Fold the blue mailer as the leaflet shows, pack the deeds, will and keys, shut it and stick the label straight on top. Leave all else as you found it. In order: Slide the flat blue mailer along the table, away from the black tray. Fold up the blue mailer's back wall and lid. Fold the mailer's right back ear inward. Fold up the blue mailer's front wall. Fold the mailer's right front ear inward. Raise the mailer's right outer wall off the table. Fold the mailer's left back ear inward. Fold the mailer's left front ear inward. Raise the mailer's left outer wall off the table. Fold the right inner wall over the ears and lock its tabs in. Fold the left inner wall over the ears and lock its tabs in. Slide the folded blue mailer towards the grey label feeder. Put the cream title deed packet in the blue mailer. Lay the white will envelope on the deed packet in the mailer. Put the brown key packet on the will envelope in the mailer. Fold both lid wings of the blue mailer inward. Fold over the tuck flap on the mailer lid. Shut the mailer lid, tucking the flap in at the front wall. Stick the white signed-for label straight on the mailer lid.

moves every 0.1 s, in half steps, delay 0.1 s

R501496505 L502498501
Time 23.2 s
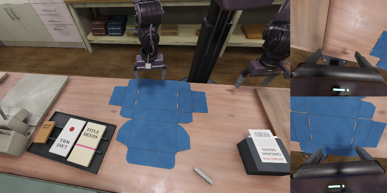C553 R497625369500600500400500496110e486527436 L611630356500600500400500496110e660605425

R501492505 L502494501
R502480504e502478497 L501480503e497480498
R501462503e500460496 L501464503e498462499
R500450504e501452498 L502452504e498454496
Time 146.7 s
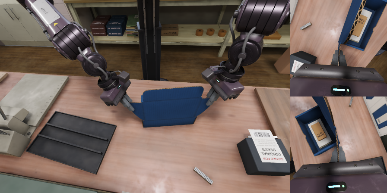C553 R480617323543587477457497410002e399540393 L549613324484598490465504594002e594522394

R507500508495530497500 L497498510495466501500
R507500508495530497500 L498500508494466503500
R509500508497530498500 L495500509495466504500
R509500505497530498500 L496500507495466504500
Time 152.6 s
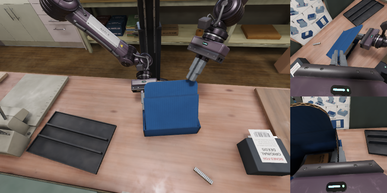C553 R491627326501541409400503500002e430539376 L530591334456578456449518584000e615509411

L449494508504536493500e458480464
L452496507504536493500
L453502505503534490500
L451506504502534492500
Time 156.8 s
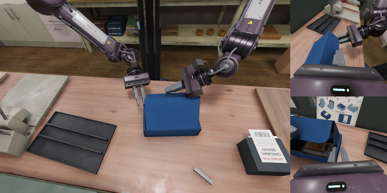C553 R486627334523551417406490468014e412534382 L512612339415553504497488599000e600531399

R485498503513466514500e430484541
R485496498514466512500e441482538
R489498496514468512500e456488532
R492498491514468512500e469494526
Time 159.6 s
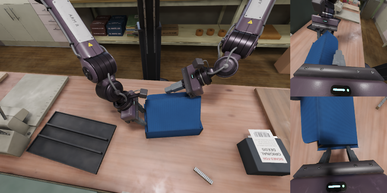C553 R489634321544590501504500400050e426527375 L512613340416554501496493600000e601532400

L508544502473498491500
L505546499469498489500
L503544495469498489500
L500540496472498493500
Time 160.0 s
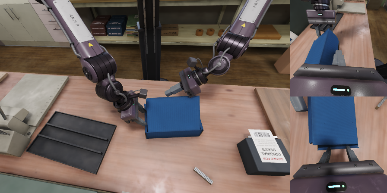C553 R489634321544590501503499400050e426527375 L513621341419558490496511599000e603534402

L499534497477500496500
L499528502485500498500
L498522503493500500500
L499516506501502505500
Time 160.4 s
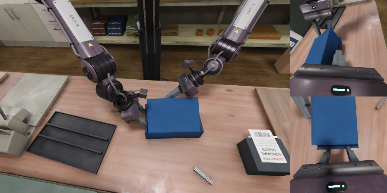C553 R489634321544590500504499400050e426527375 L513629341422559479496529596000e603538403

L499512511507504511500
L496512519515502506500
L495518525520500498500
L496530516514498487500e481498485
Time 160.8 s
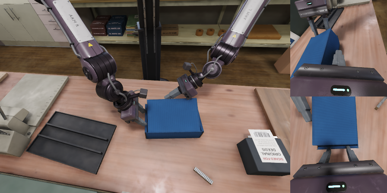C553 R489634321544590500504498400050e425527375 L513632344420557484496522597000e602540403

L496546507507496479500e472500480
R495518509 L497552501503496479500e469506482
L498550499501496482500e470510485
L500538500500498488500
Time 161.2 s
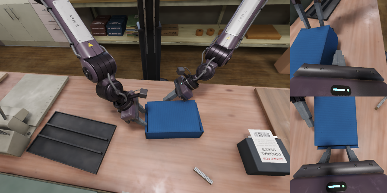C553 R489634321544590500504498400050e425527375 L512642346429569485496517598000e597541400

L502528501500498493500
L502528501
L502522501
hold
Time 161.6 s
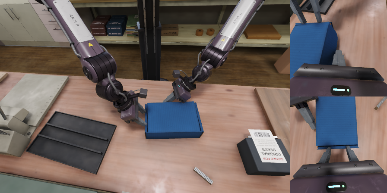C553 R489634321544590500504498400050e426528375 L512645346432572483496519598000e595541399

hold
R500500504502504504536
R501486498502508504500 L499516502505500503500
R503482495502506501500
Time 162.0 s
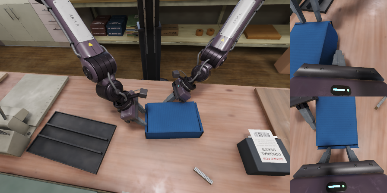C553 R489634321543590500501499400050e425527375 L513645345433573483496520598000e595541399

hold
R500498504
R501504503
R501522503
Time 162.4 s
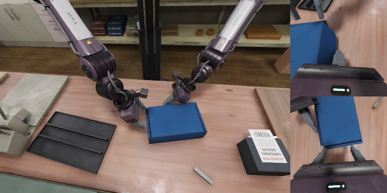C553 R490632320543590499500499400086e425526375 L513646345433573483497520598000e595542399

R502538501 L501504510
R501530503 L507484508505506512500
L514462503502512520500
R498528503497502505500 L514442496502510524500
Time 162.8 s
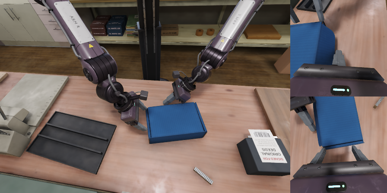C553 R490634320544590501500501400086e427529375 L513643346430570487499518598000e597541400

L505434499501506526500
L502432492500504521500
L501434487503502515500
L501432482516500509500
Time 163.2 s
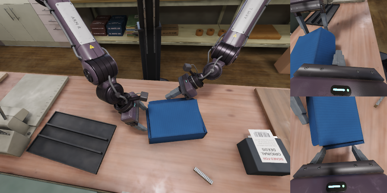C553 R490634320544590502499503400086e428529375 L515630345419558491501518598000e603537403

L502432480528500504500e493464484
L502454485520500502500
L500484493
L499502490
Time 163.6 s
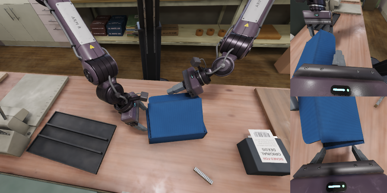C553 R490634320544590502500503400086e428529374 L515618342418557498501504600000e603532401

L499504481498500499500
L499506478496500500500
L497506477494500499500
L496506484
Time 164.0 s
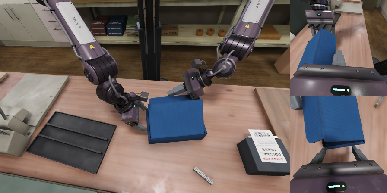C553 R490634320544590502499502400086e428529374 L515619339418557497501506600000e600533399

hold
hold
L497502498
R497524505495498504524 L497500498503500502500
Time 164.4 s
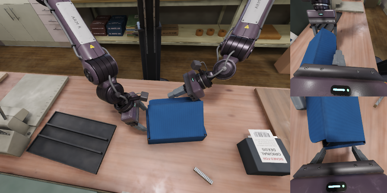C553 R490634320544590502499502400086e428529375 L515619338419558496501508600000e600533399

R499506502 L496494500513498501500
R499488497 L496486500522496501500
R501482489497490498500 L495482501528494500500
R501480478500484493500 L496480507528494500500
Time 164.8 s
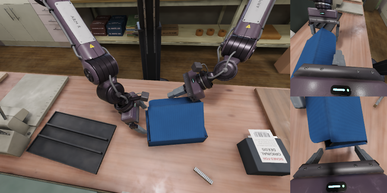C553 R490633318544590502502502400110e428528374 L515617337419559502498493600000e599532398

R501488475502484492500 L499482511528496500500
R503494471502486492500 L500488507528500500500
R511504469 L501492503528500500500
R517512475 L498494503526500499500
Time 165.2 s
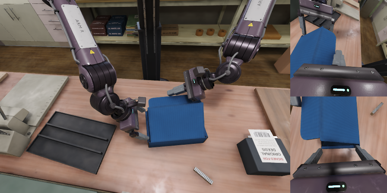C553 R491632311548587508512503401110e438531373 L515615338419557513496472596000e594531395

R515510495
R508510514 L500498504504502500500
R502520520
R499530518 L499500502500500500500
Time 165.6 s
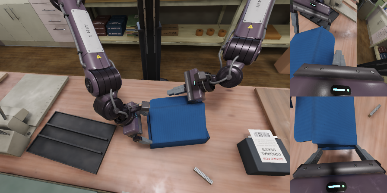C553 R494633310549587506512501401110e440533373 L515614338419556518497466594000e592531394

R497532517 L500502500
hold
hold
hold
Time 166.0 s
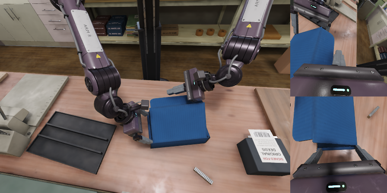C553 R494634310550587504511498401110e440534373 L515614338419557517497466594000e591532394

hold
L501502498
L502504497
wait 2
L494502487505498499500
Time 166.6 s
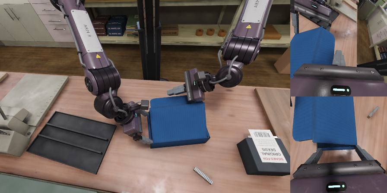C553 R494634310550587504511498401110e440534373 L515614338419557517496466594000e591532394

L488506477509496496500
L491518476503498495500
L494530483492502493500
L495530488485504494500
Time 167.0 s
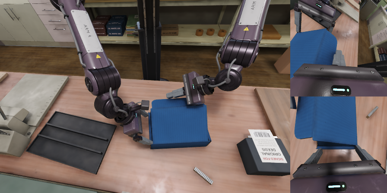C553 R494634309550587503511497401110e440534373 L514617334422560516492465593000e585533392

L497524494483504493500
L499520495483504493500
L499520495482504495500
L496520495482504495500
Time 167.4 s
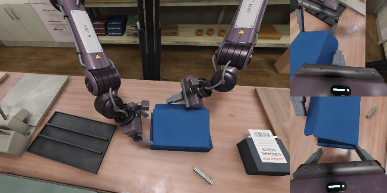C553 R494634309550587502511497401110e440534373 L514622332425566509492478597000e586533392

L496518495482504492500
L496518495482504492500
L497518494483504493500
L500516493480502495500
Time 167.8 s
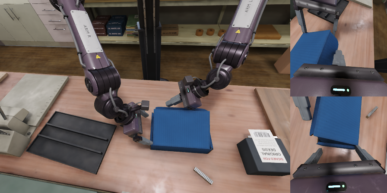C553 R494634309550587503511497401110e439534373 L513626331430571501493492599000e587533392

L501514491474500497500e511500504
L502514492476500498500e510500506
L502512492482500499500
L501508494490500501500
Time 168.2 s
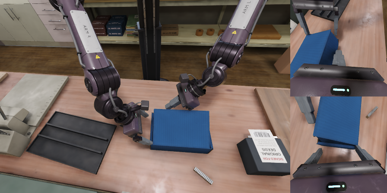C553 R494634309550587503511497401110e439534373 L513629329431572489494509599000e590533394

hold
L503500499498498499500
hold
hold
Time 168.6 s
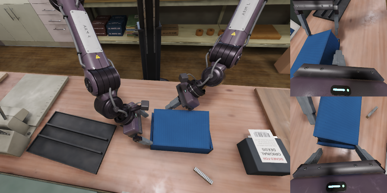C553 R494634309550587503511497401110e439534373 L513630329431571487493512599000e590533394

hold
R502524524519506506500
R505522524523514508500 L500500500
R507524525520518509500
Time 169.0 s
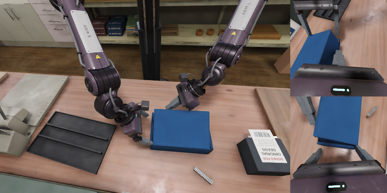C553 R494633309549587503508499400110e441534373 L514630329431571487493512599000e591533394

R507526525518520508500
R507526525517520507500
R507528525512518507500
R502530524505512512500
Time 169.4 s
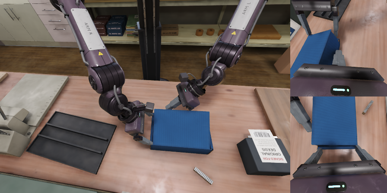C553 R496633308546589498492502400110e438533373 L514630329431571487493512599000e591533394

R499530525500504516500e513498498
R498528524502500513500e518500497
hold
hold
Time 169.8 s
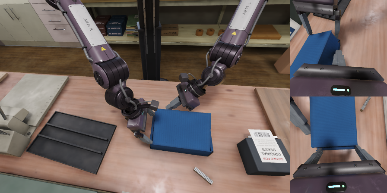C553 R497634309541591494488498401109e437531373 L514630329431572487493512599000e591533394

hold
L499496495501506505500
L499492490504512509500
L500492488502512508500
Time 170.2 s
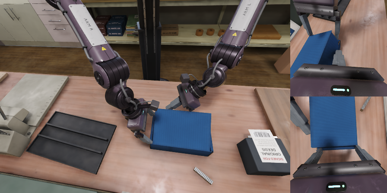C553 R497634309541591494488499401110e437531373 L514629328428569491497510599000e589534393

L500496488500510504500
L498498487501508505500
L497496489500506507500
L498496492498504508500
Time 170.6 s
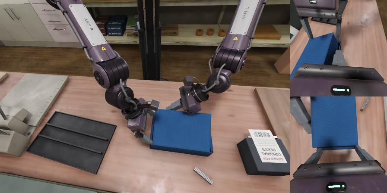C553 R497634309541591494488499401110e437531373 L513628326425566496503510599000e586536392

L500498493496504507500
hold
hold
L499500497501502503500
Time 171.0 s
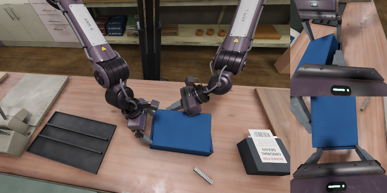C553 R497634309541591494488499401110e437531373 L513628325424565495504512599000e585537393

hold
hold
L504504498498502503500
L505506499496506507500
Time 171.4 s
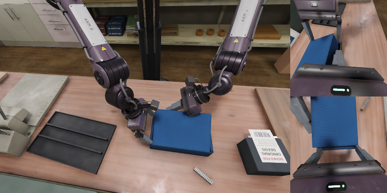C553 R497634309541591494488499401110e437531373 L513628325423564496505512599000e585537393

L508508498492506509500
L512510500490506510500
L515508497489506512500
L520508498489506512500
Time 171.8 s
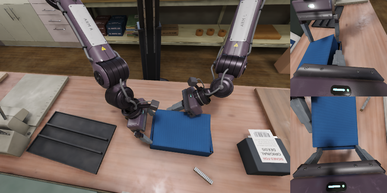C553 R497634309541591494487499401110e437531373 L514630326419558496510520597000e585541394

L521506496491506511500
L521506500496506507500
L526514510505508499500
L530524520515508490500
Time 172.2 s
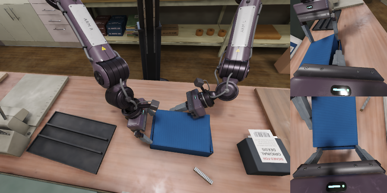C553 R497634310541591493487498401110e437531373 L518632327416555500515523596000e584545395

L526534515510502483500
L526552508502496473500
L530568504500494472500
L520558498499496478500
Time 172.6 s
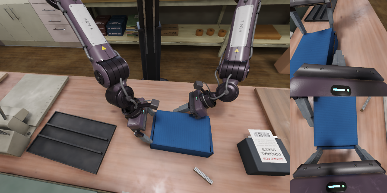C553 R497634310541591493488498401110e437531373 L523641328426567501517517597000e581545394

L508540498499498486500
L502528501500500493500
L499514502499500497500
L498506503
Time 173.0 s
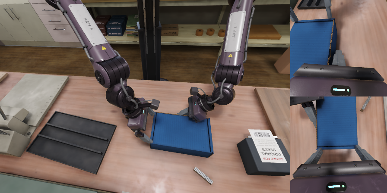C553 R497634310541591493488498401110e437531373 L525646327431572499517518597000e578547394

hold
hold
R496488511505498503500 L499462509
R497450510504502498460 L504424514502500501530
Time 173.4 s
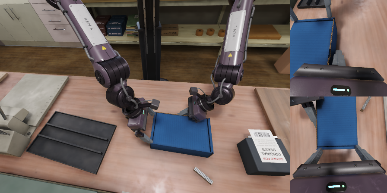C553 R496633311540592495488499401110e436530373 L525644328431573500518517597000e581543393

R504428498497510485460 L526418503492496498500
R503434495496516475460 L545438498485492494500
R503444490495520469500 L564460488479488488500e556470523
R503454486494518471460 L577476478476486486500
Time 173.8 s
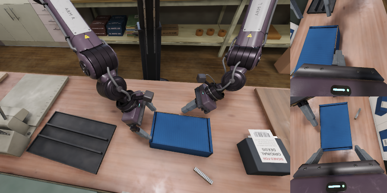C553 R497619308554583487477499403092e422527376 L534631326436576488513526596009e597530396

R502474492497510482460 L585484473474484485500
R502492497499504495460 L586486471475484483500
R502500501498502499462 L587486474475484483500e540496530
R501498503 L585482473472484484500
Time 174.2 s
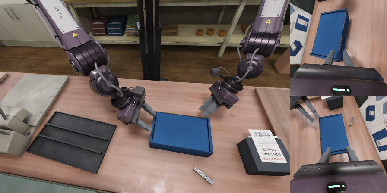C553 R498616307559579482472500404037e418528378 L553627320448578466506543590030e608526404

R500498504500500500500 L586482475472484484500
L584480474472486484500
L584482474475484483500
L584482474475484483500
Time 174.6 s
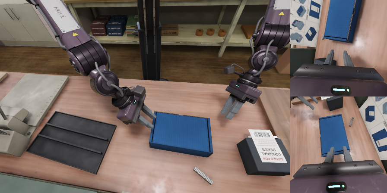C553 R498616307559579482472500404028e418528378 L572624314463575445502560580030e615525411

L585480473472484484500e522514531
L586480475472484484500e517516526
R498498503 L587478476473484482500
L577478478475486483500
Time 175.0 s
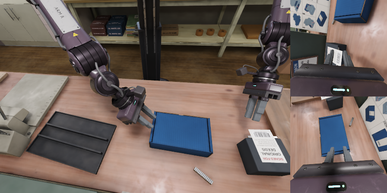C553 R498616307559579482472500404028e418528378 L589620309478567429502573568030e619527417

L546486487484490491500
hold
L497498501
hold
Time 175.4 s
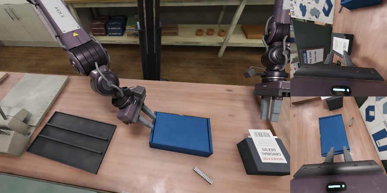C553 R498616307559579482472500404028e418528378 L598618306486561422503579561030e621528419

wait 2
L498498503
L497496505
L497496505
hold
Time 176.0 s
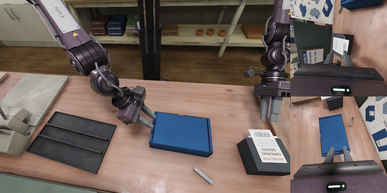C553 R498616307559579482472500404028e418528378 L597618306486561422503579561030e621528420

hold
L496504502
L495538501
L491570499
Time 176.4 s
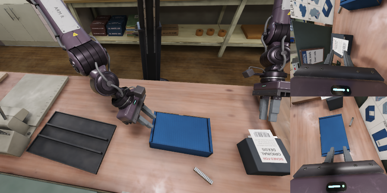C553 R498616307559579482472500404028e418528378 L597621306486561422503579561030e620530418

L491566495
L495540488
L499520478498500499500
L498508471
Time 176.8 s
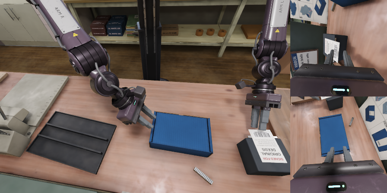C553 R498616307559579482472500404028e418528378 L596632303485561422503579561030e614538413

L496502475
L497496482500500500470e476506477
L498484492
L499470497
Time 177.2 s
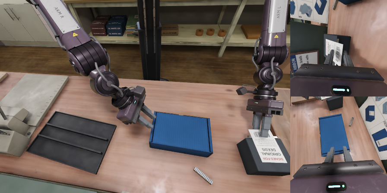C553 R498616307559579482472500404028e418528378 L595631298485560422503579561030e611538410

L501476503
hold
hold
hold
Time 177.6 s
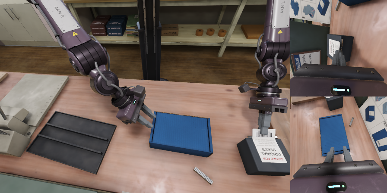C553 R498616307559579482472500404028e418528378 L595629298485561422503579561000e612536411

hold
L500470496
L499442490
L498414492
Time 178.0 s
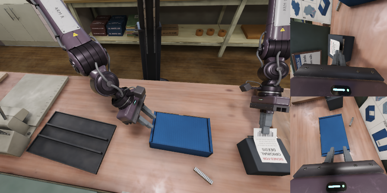C553 R498616307559579482472500404028e418528378 L596623297486561422503579561000e614533411

L490412501e518448508
L472422509e513456505
L448444519500502500500
L423470525500504500500
